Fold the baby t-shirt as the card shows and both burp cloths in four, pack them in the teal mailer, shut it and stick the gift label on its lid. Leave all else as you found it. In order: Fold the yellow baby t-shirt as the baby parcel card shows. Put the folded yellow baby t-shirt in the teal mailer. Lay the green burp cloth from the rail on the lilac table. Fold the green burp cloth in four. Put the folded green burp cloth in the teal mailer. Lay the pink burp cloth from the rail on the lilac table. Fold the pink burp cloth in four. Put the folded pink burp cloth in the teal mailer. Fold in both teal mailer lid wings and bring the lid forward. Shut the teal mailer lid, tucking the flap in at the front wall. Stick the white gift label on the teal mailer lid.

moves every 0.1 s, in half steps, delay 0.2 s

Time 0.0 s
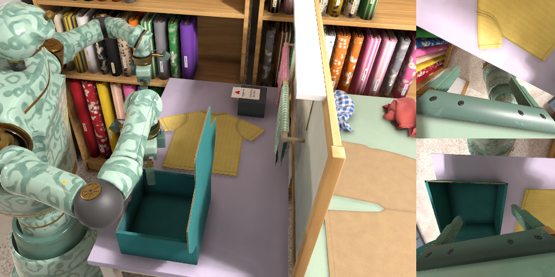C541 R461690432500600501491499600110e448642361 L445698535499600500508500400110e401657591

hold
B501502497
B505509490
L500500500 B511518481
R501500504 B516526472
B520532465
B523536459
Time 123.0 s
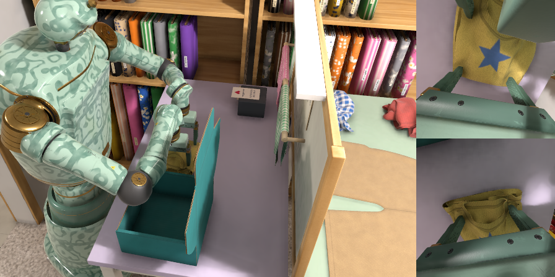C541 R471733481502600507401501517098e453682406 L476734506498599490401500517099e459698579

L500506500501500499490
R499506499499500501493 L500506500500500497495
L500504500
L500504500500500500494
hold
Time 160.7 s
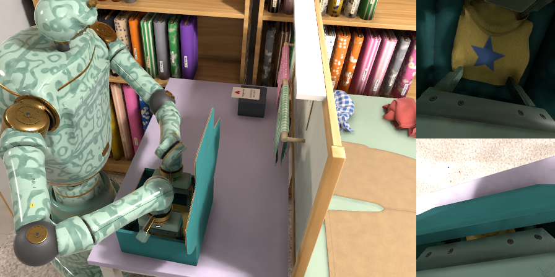C541 R469734396499600493402501521085e413668356 L473733429497599486402500521097e462689508

R499502499500500500507 L499502501501500501504
hold
R500502500500500503507 L500502500500500500504
hold
R500502500500500500507 L500504500500500500504
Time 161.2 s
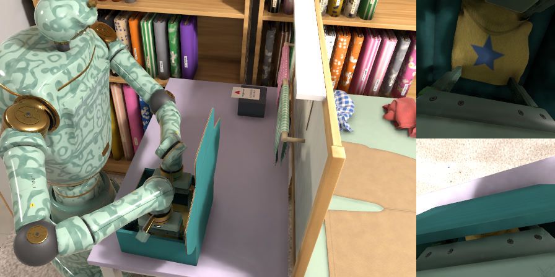C541 R469734396500600493402501520103e412668356 L473733429496599486402499521107e462689508

hold
R499502499
hold
L500502500
hold
hold
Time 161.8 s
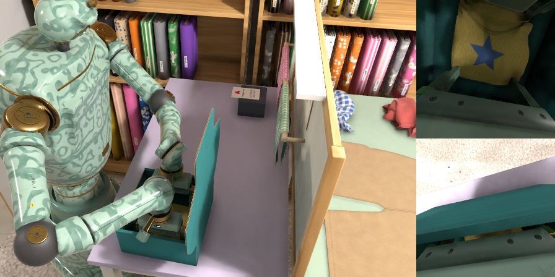C541 R469734396500600493402501520109e412668356 L473733429497599486402500521109e462689508

R500496500 L500496500
R500490500 L500490500
R500480500 L500482500
R499472501 L499472499
R500464503 L497464500
R500462503 L497460500
R500462503 L500462500
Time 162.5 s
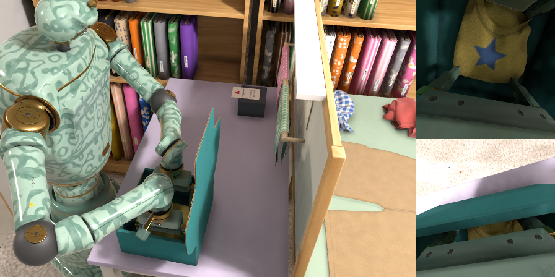C541 R469729396499600493402501520110e412666356 L473729429497599486402500521110e464686507

R499462504 L500462500
R499462507501500501500 L499462504
R499462510501498501500 L499462507
R499460513503496500500 L499460510
R497456517504496499500 L499456513
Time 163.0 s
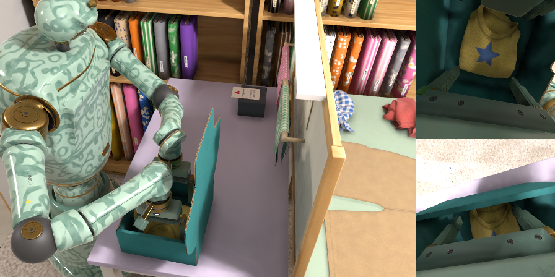C541 R469720397499600494402500520110e413662355 L473719429497599486402500521110e467681507

R496454521506496500500 L497454517
R494454525504494501500 L496454521
R494454525504494501500 L497456523
R494456525506494500500 L497456523
R493460524506494500500 L497458523e516476516
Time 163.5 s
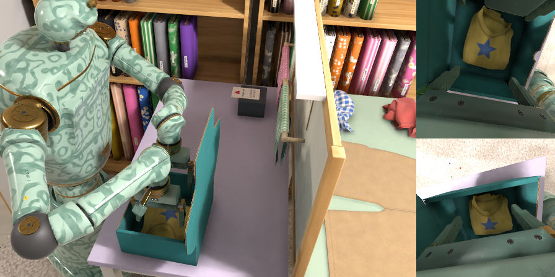C541 R468708402499600497401500516110e415659356 L472708433497599486402500521110e472675511

R493462524506494500500 L497462523e514478514
R494466523 L497468520
R496472518503496500500 L497474517
R496480513503496500500 L499482513
R497488508503496500500 L499488507
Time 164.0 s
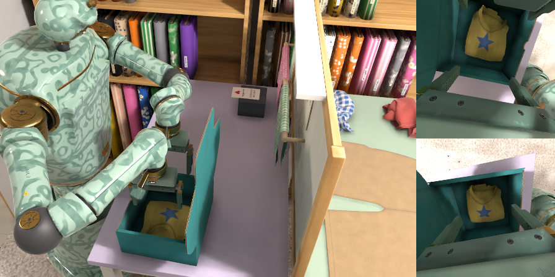C541 R467698408500600501401499511110e418656356 L472698439497599486402500521110e476669515

R499494504503498500500 L497494503
hold
hold
L500498500
R499498501500498500497 L500498500500502500496
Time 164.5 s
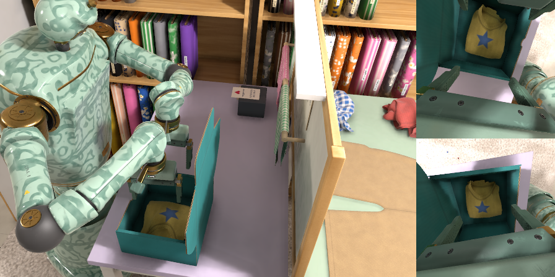C541 R467696410499600503400499509110e418655356 L472696440497599486402499521110e476668516

R499498501500492500500 L501498504500500497500
R500498503499486499497 L501496510500500497495
R499494504499482499500 L504494518
R497492508499478499497 L507492527500500497496
R496490510499476499500 L510488535
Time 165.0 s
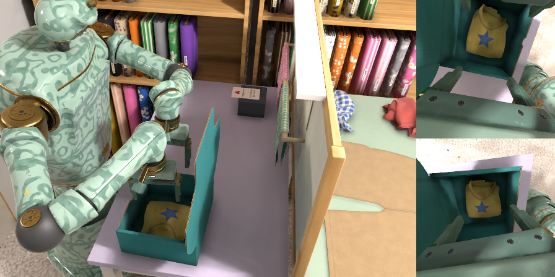C541 R467696410500600503400500502104e418655356 L472696441498599486402501521101e477667517

R497488511499474499497 L511486540500498497495
R497484514499472499500 L513486547500498497500e514496542
R497484517499472499497 L514484551500500497496e514498545
R496482518499470499500 L515482555500500497500
R496482518499468499497 L517482557499500496495
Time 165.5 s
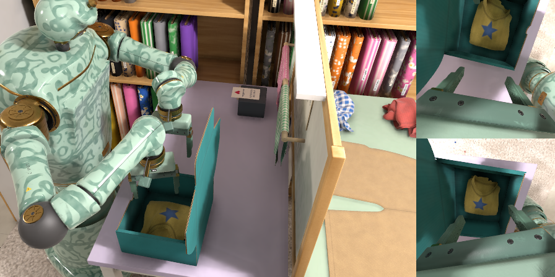C541 R466693413500600502402501479095e421652357 L475693451500599486402503520088e481666528

R494480520499468499500 L517482557499500496500
R494480523499468499496 L517482557500500497496
R497478523499466499500 L517480557501498496500
R497478523499464499497 L517480554501498496496e504488550
R496476524499464499500 L517482551500500497500
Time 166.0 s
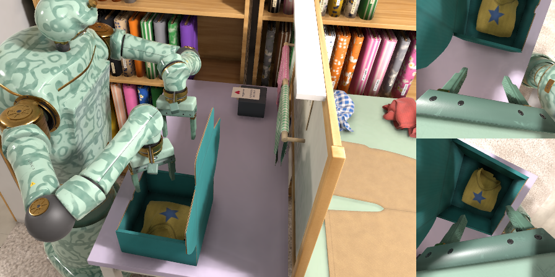C541 R465688418502600500412502452088e424649359 L480688466504599485402507520079e484662542

R496476524497464497497 L515484547500500497495
R497476525497464497500 L515484541
R497476525499464499497 L514486537501500496500
R497478525499464499500 L514486531500500494500
R497478525499464499497 L514486528499500496497
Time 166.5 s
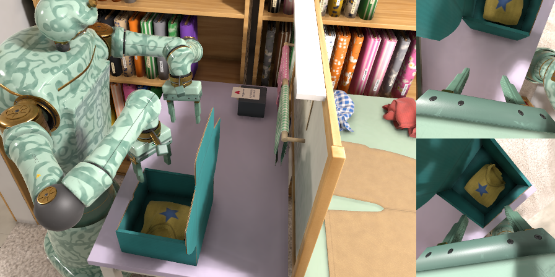C541 R464682424504600499433502426079e429644363 L484684478507599484402510519070e484659553

R499478527499464499500 L513486527500500497500
R500478525499464499497 L515488527500500497500e497498520
R501480524499466499500 L517488525500498494500e496500521
R500482523499466499497 L517488525499498496497e496498521
R500482523499466499500 L517484525499500496500
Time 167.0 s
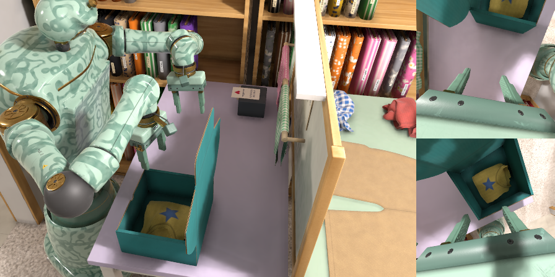C541 R464677430505600499460501408073e434639367 L489681485510598484403513519067e483658560

R503484523497466497500 L517486525499500496500
R504484521496468499500 L520486526500500494500
R506486520493468501496 L520486526500500494497
R507486521490468501500 L518486524
R511484523489468500500 L518486524499500496500
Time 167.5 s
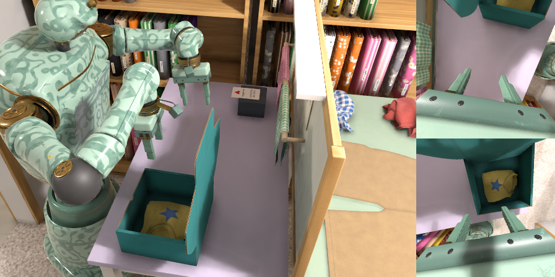C541 R465673436507600498489498401066e438633372 L494677492515597483403518519061e482657566

R514484523490466501500 L520486523500498494500
R515484524490464501496 L520486523500498494497
R518484524490464501500 L521486521499500496500
R520484526489464500500 L520486523499500496500e494492520
R521484527489464500500 L518486521500500494500e494490520
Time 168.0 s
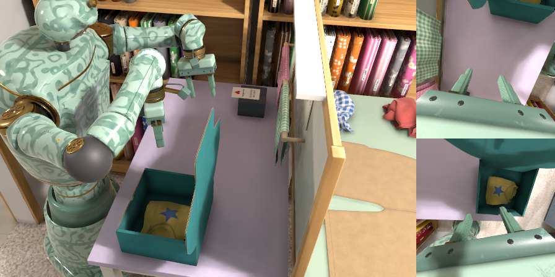C541 R469669442507599490520489403062e443626380 L499674498519597483404522518058e481656571

R523484526489464500496 L518486518500500494497
R524484524490466501500 L518488518499500496500
R524486524490466501500 L518490518499500496500
R525486526490464501500 L518488518499498496500
R527486524489464500496 L517488517500498494497
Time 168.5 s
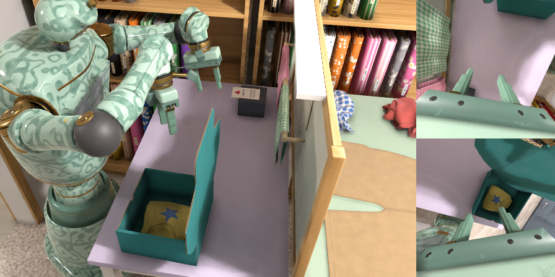C541 R475665449510598483550480416058e447618390 L504671503522596482405526518055e480655575

R525484523490466499500 L516488516
R524486521492466500500 L516490513499500496500
R524488521490468501500 L514490511499500496500
R524490521490468501496 L513492513499500496497
R520488520492470500500 L513492513
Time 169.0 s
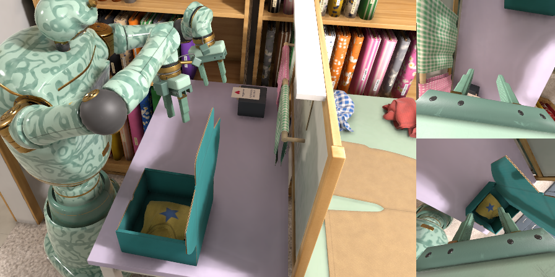C541 R482662455516596479574474438054e449612399 L509668507526595481406529517052e479655577

R518488518492470500500 L510492510500500497500
R518490516492472500500 L510492507501500496500
R517492514492474500496 L508492506500500494497
R513494510493476501500 L507494507
R510494507494478500500 L504496504
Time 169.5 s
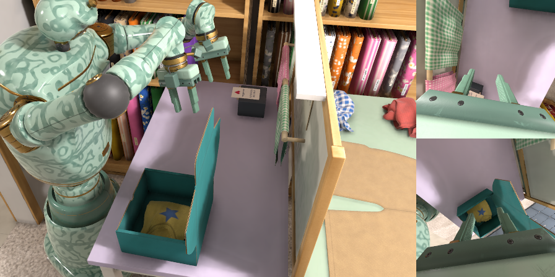C541 R487659460521595475587471461046e449608406 L512667510529594481407532517046e478655578

R507494507494480500500 L503498503500500497500
R504496504494482500500
hold
R500500500499496499497 L500498500500500500497
R500500500500500500497 L500498500500500500497
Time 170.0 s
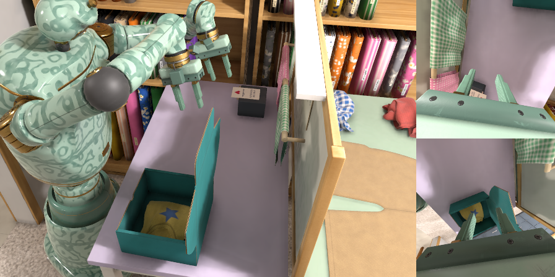C541 R490659461525593474593470480046e449607408 L513666510531593481408534517046e478655578

R499498499500500500500
R497498500
hold
hold
hold
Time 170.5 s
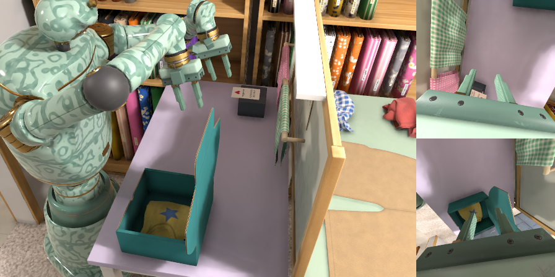C541 R490658461525593474593469480043e448607408 L514666510531593481408534517043e478655578

Re494492500
Re480470508
Re466450517
Re459442524
Re456442530
Re455446534
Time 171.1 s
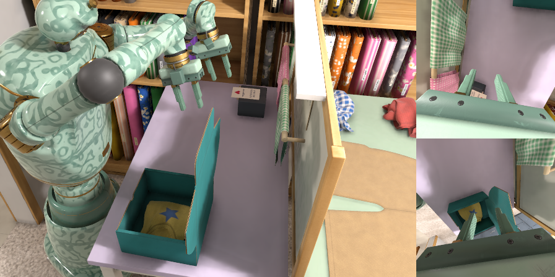C541 R490659461525593474593469481043e443598411 L514666510531593481408534517043e478655578

R500498500e455450539
Re463464531
R500496500
R499498499
hold
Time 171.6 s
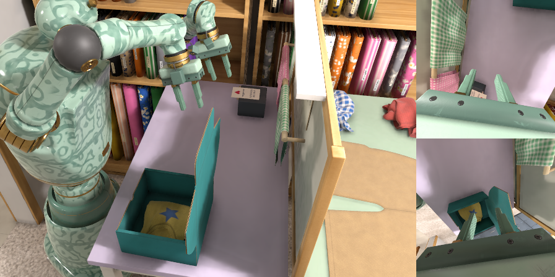C541 R490659461525593474593469480043e434588419 L513666511531593481408534517043e478655578

hold
hold
B503502501
B507506502
B513511504
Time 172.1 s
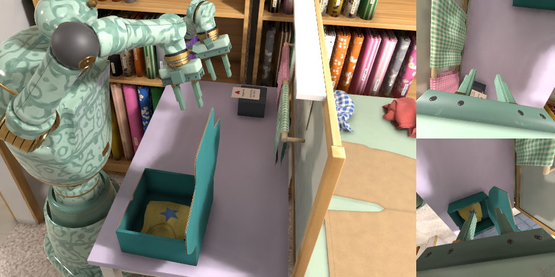C541 R490658461525593474593469480043e434588419 L514666511531593481408534517043e478655578

B517515506
B520517507
B520518506
B520517506
B518515505
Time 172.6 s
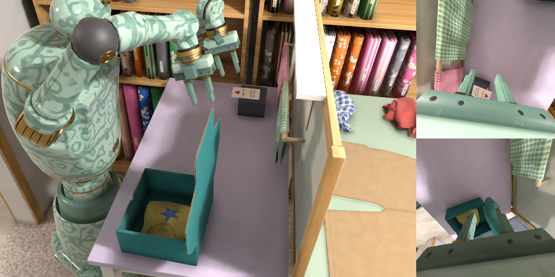C541 R500659470526593475594469482043e445588426 L523666519531593481407534515043e486655586

B514512505
B509509503
hold
hold
hold
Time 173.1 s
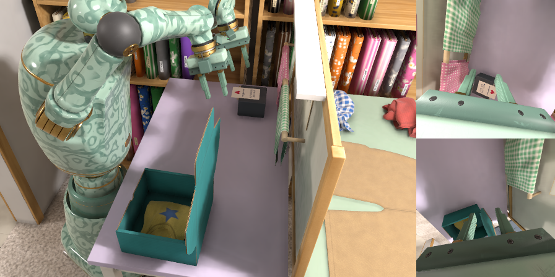C541 R508659476526593475594469484043e453588432 L530666526531593482407534514043e492655592

hold
hold
hold
hold
hold
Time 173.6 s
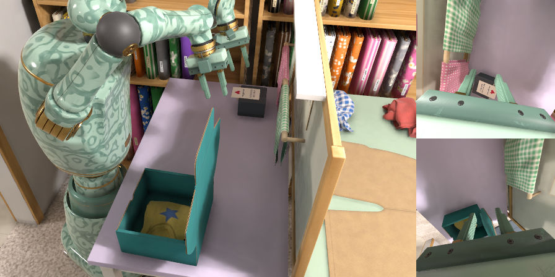C541 R508659476526593475594469484043e453588432 L530666526532593482407534514043e492655592

R508500497 L504498496
R517502494499500499500e513510496 L510498493
R523502492497500497500e517514494 L516500490500500497500
R524504490497500497500e517516497 L518500490
R527504490497502497500e514514500 L520498489
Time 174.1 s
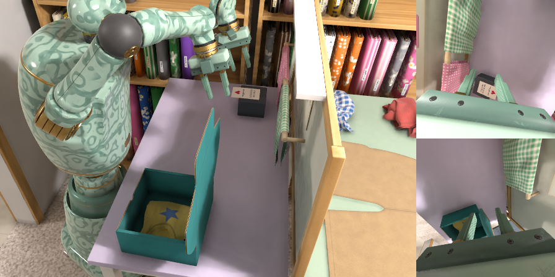C541 R511659475527593474593468484043e455590431 L532666524532593482407535514043e493655590

R530502490 L521496487500502497500
R533502490497500497500 L523498486
R534504489497500497500 L524498485499500496500
R538504487499500496500 L525498483
R538504487499500496500 L525498483
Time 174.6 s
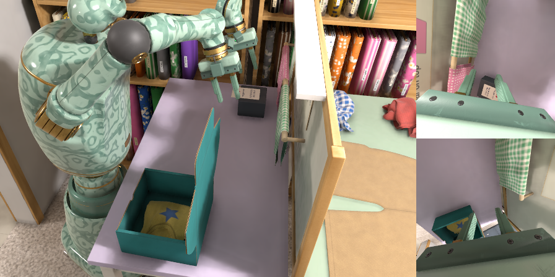C541 R519660472528592472593466484043e459593432 L538666521534592481408537514043e495657585

R540504486496500496500 L525498483500500497500
R540504486496502496500 L525496483499502496500
R541504487 L528498483
R541506487497500497500 L528498483e507512465
R541504487497500494500 L528498483500500497500e507512465
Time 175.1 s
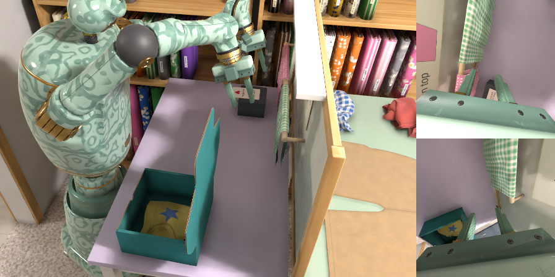C541 R530662469531590470592463483043e463597434 L545665517535591480409538515043e497658578

R540504486 L528498483499500496500
R540504486497500497500 L525498483499500496500
R538504487497500497500 L525498483
R537502489496500496500 L525496483500500497500
R535502487 L525496486499500496500
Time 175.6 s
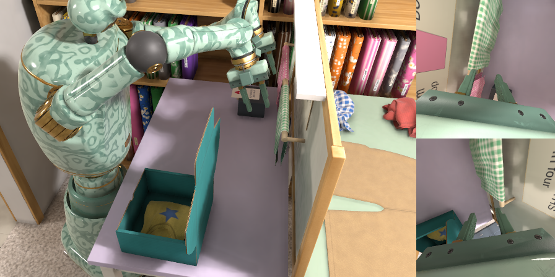C541 R540663465533589468591461484043e467602437 L552665512537591480410540515043e499660569

R534502489499502496500 L523496486
R533504490499502496500 L521498487500502497500
R530502490497500497500e514522509 L520498486
R525502492497500497500e514524503 L518498487500500497500
R523502492497500497500 L516498490499500496500
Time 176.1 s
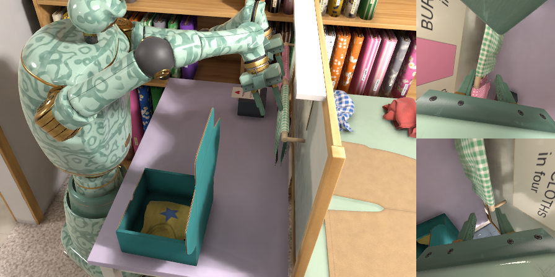C541 R550664462535587465589458484043e471608440 L559665508538590479411542516043e499659563

R518502493497500497500 L511498492
R511498497 L507498496
R503498500
hold
hold
